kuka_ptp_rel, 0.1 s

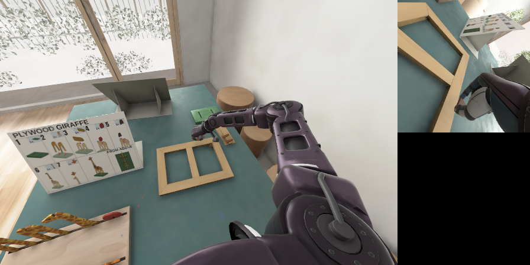R joints 79 50 -113 81 104 -24 -50, 551 -222 864, 20 -16 -97, 43 90 -6, 6, tips 13 26 104, 13 53 105, 5 36 59, -8 34 52, -18 33 47. Torso joints 724. Base. Head -24 48. Camera 123 -35 1444, 61 -27 -75, -41 -91 0

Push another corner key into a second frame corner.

PTP_REL {A1 -1.52, A2 -0.27, A3 2.42, A4 -0.07, A5 2.28, A6 -1.56, A7 -5.27}
GRIP(0.0)
